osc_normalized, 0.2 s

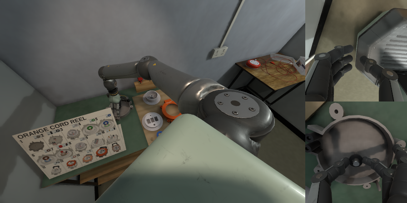R 640 -232 841, -2 2 -100, -58 82 2, 23, tips 0 -22 144, 23 79 144, 0 19 146, -23 84 143. L 121 284 435, 1 -1 -100, 1 -100 1, 13, tips 0 17 145, 23 -15 147, 0 -15 147, -23 -15 147. Base. Head -46 52. Camera 107 -54 1537, 43 -44 -79, -72 -70 0

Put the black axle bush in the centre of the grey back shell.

[-0.001, 0.001, -0.009, 0.000, 0.000, 0.000, 0.87, 0.000, 0.000, 0.000, 0.000, 0.000, 0.000, 0.000, 0.000, 0.000, 0.000, 0.000, 0.000, 0.000, 0.000, 0.000, 0.000, 0.000, 0.000, 0.78, 0.000, 0.000, 0.000, 0.000, 0.000, 0.000, 0.000, 0.000, 0.000, 0.000, 0.000, 0.000, 0.000, 0.000, 0.000, 0.000, 0.000]
